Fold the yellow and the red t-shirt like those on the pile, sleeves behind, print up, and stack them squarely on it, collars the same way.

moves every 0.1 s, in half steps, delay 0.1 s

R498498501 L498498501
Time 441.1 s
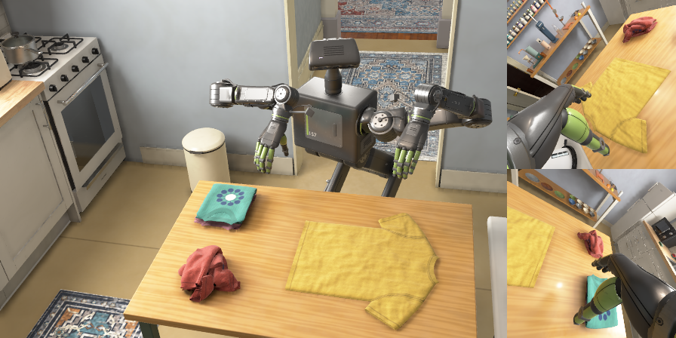C534 R497780668500600500440500420096t515488623i521606624m504606625r487607622l472604602e452748735 L596769633500600499559501580096t515512623i521394624m504394625r487393622l472396602e666760687

R498494501 L498494501
R498484501e502484499 L498482501e500486500
R499468503e502468499 L498468501e500470500
R499456503e502458499 L498454501e500458500
R498448501e503454501 L497446502e499454498
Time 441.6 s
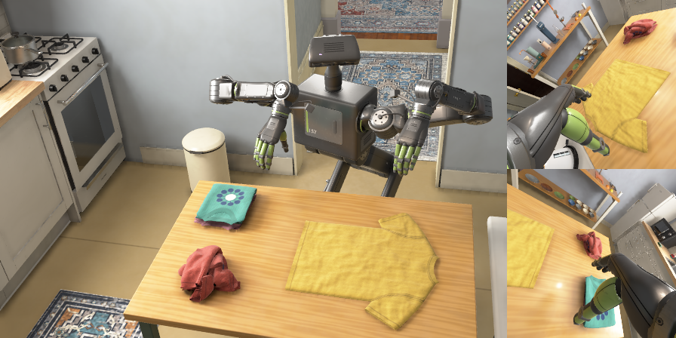C534 R497775668500600500440500420096t515488623i521606624m504606625r487607622l472604602e452745735 L596764633499600499560501580096t515512623i521394624m504394625r487393622l472396602e666757687

R498452501e502458499 L497450502e499458498
R498460501e502460499 L498458501e500462500
R498464501e502462499 L498462501e501464502
R498462501e502464499 L498462501e500466500
R497462502e501466497 L499464503e502468499
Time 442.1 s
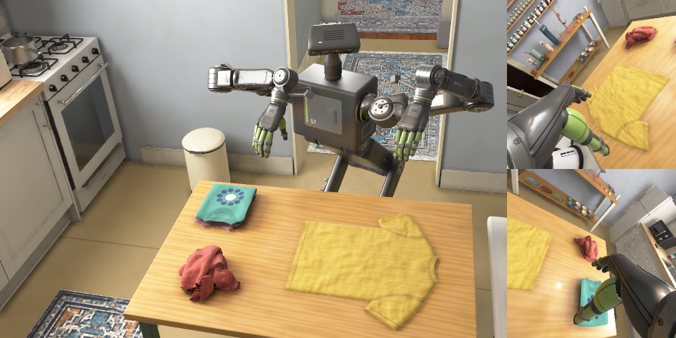C534 R497763668500600500440500420096t515488623i521606624m504606625r487607622l472604602e452733735 L596752633499600499559501580096t515512623i521394624m504394625r487393622l472396602e665744687

R499460503e499462498 L499460503e502464499
R499460503e502458499 L498458501e500460500
R499464503e500462500 L498462501e501464502
R498476501e499470498 L499474503e504472502
hold
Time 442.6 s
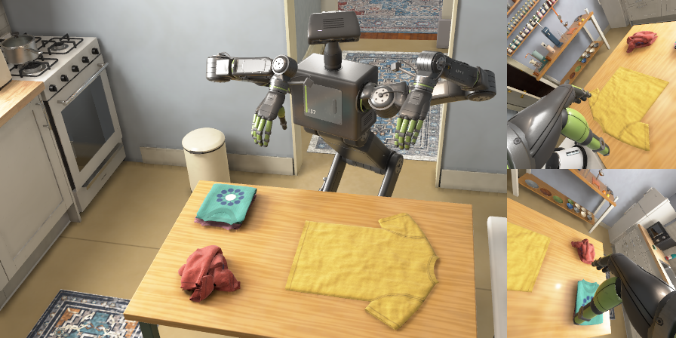C534 R497753668500600500440500420096t515488623i521606624m504606625r487607622l472604602e452722735 L596742633500600499559501580096t515512623i521394624m504394625r487393622l472396602e665734687

L497498502
hold
hold
L499496503
B500501502
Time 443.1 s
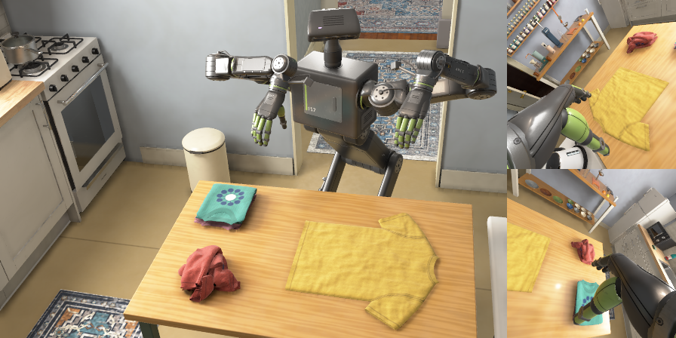C534 R497753668500600500440500420096t515488623i521606624m504606625r487607622l472604602e452721735 L596742633499600499559501580096t515512623i521394624m504394625r487393622l472396602e666733687

B501506512
R499498503 B502514528
B503522544
B503528556
B503532563
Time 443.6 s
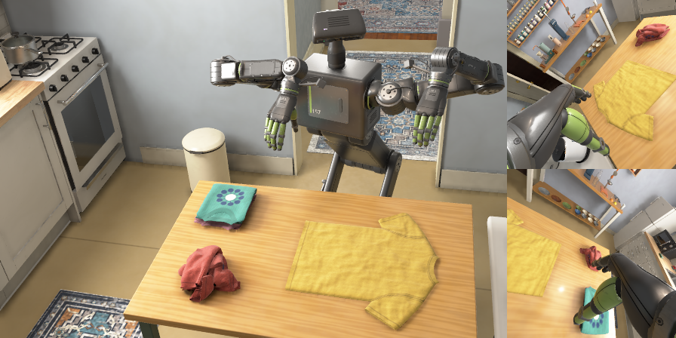C534 R511753658501600500449500414096t515488623i521606624m504606625r487607622l472604602e458721723 L613741633500600499551501586096t515512623i521394624m504394625r487393622l472396602e675733692

B503533564
B503530560
B502525551
B502518537
B501510521
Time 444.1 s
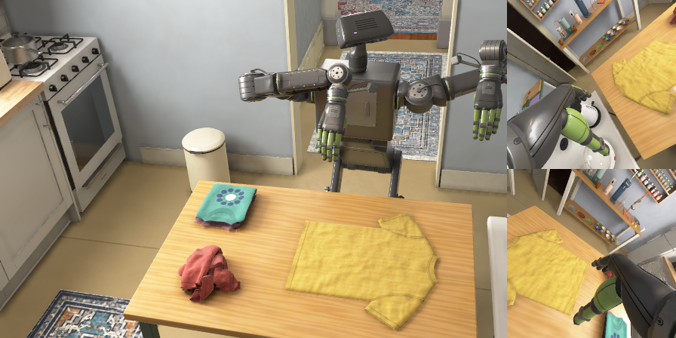C534 R548753640500600500469500405096t515488623i521606624m504606625r487607622l472604602e481721691 L653742638499600499531501595096t515512623i521394624m504394625r487393622l472396602e699733710

hold
hold
hold
hold
hold
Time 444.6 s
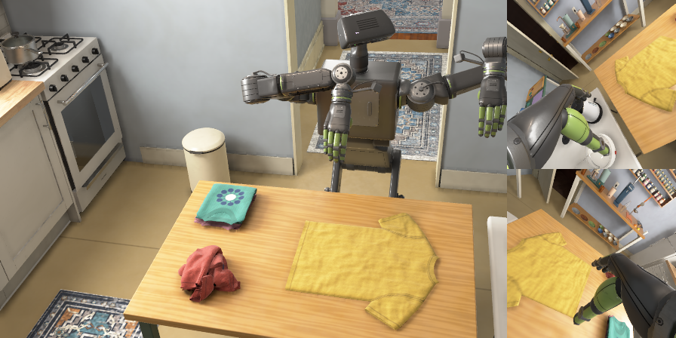C534 R550753639501600500471500404096t515488623i521606624m504606625r487607622l472604602e485721687 L655741639500600499529501596096t515512623i521394624m504394625r487393622l472396602e702732713

hold
hold
hold
R497498502 L497496502
R498490501e503490498 L498488501e500494500
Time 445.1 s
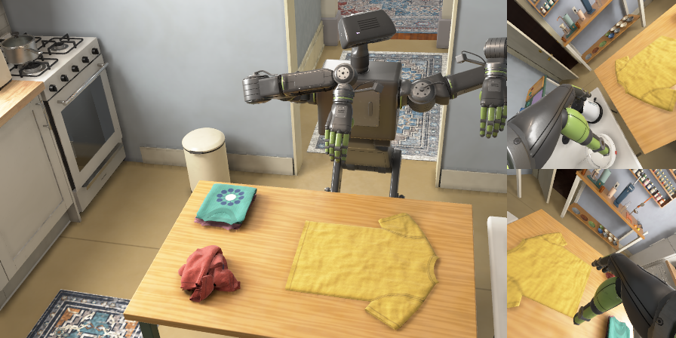C534 R551753639500600500471500404096t515488623i521606624m504606625r487607622l472604602e485721686 L656741639500600499529501596096t515512623i521394624m504394625r487393622l472396602e703733713

R499474503e503476498 L498474501e500478500
R499458503e503462501 L498460501e500464500
R498450501e503456501 L498448501e499456498
R498450501e504454499 L497446502e499456498
R497456502e502458499 L497454502e500460500
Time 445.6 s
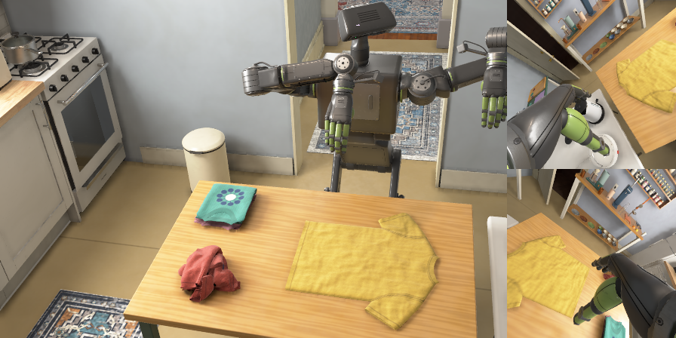C534 R551743639500600500471500404096t515488623i521606624m504606625r487607622l472604602e485713686 L656732639500600499529501596096t515512623i521394624m504394625r487393622l472396602e702725713

R497460502e502460499 L499460503e501462502
R499462503e502460499 L499462503e501464502
R499472503e501464497 L497470502e502468503
R498486504 L497486502
R497496502
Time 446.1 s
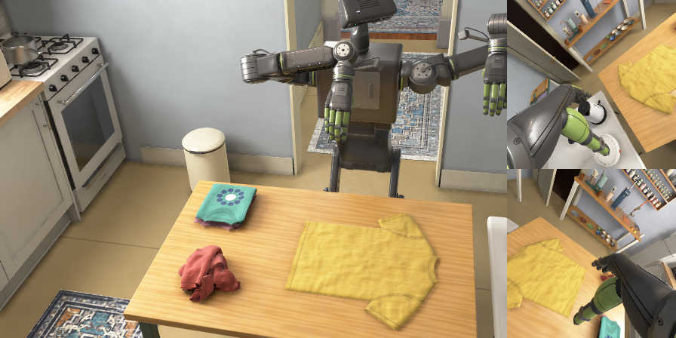C534 R551734639500600500471500404096t515488623i521606624m504606625r487607622l472604602e485702686 L656722639500600499529501596096t515512623i521394624m504394625r487393622l472396602e702714713

hold
hold
hold
hold
R501500504501500497500
R506504505503500493500
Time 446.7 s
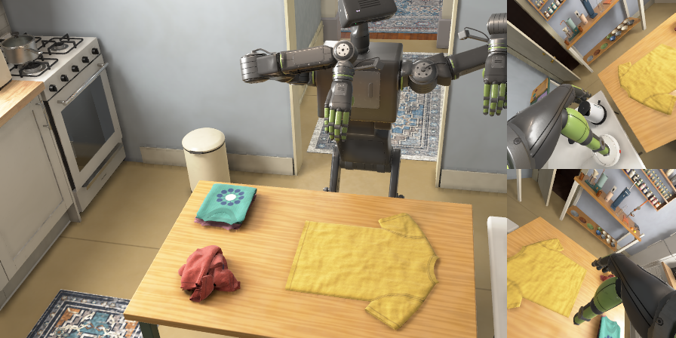C534 R551734639500600500471500404096t515488623i521606624m504606625r487607622l472604602e485702686 L656723639500600499529501596096t515512623i521394624m504394625r487393622l472396602e703714713

R513510505504502488500e499502498
R522514507506502481500e496506498
R530518511509502474500e493512497
R537524516514504467500e491516497
R545524520518508459500e489518498
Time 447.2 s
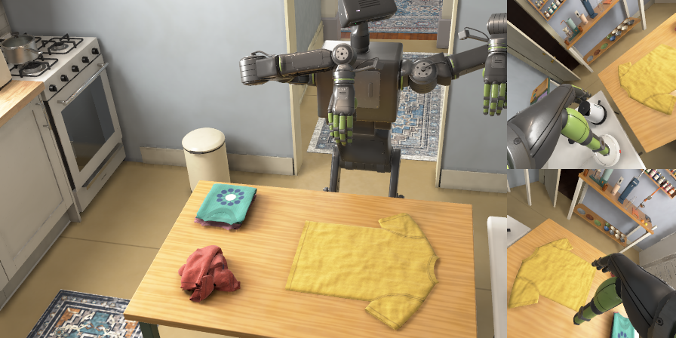C534 R556738640515599505471510405096t515488623i521606624m504606625r487607622l472604602e484704686 L656723639500600499529501596096t515512623i521394624m504394625r487393622l472396602e703714714

R550524524521512452500e488524496
R555520528526514449500e486524497
R560512532533518441500e486526497
R563504535539524437500e486530497
R563496535547528434500e483532500
